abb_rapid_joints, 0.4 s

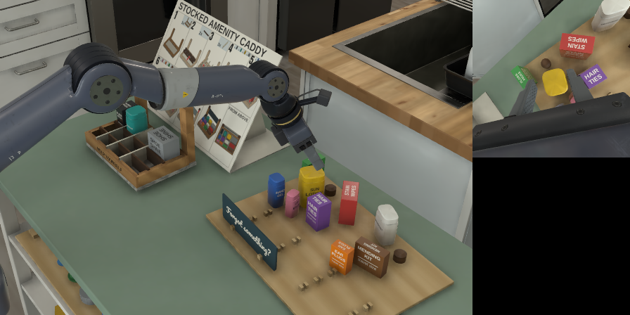R joints 11 74 26 -8 51 -162, 815 -176 135, 45 -21 -87, -43 -90 -1, 51. Torso joints 575. Base. Camera -35 -974 963, 51 63 -59, 78 -62 0
MoveAbsJ [11.3,73.8,26.4,-8.5,51.2,-162.3], vmax, fine, tool0;
g_MoveTo 51.2;
Set_torso [574.5];
Set_base [0.0,0.0,0.0];

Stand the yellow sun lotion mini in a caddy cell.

MoveAbsJ [11.2,74.4,26.8,-8.5,50.2,-162.5], vmax, fine, tool0;
Set_base [0.0,-0.1,0.0];
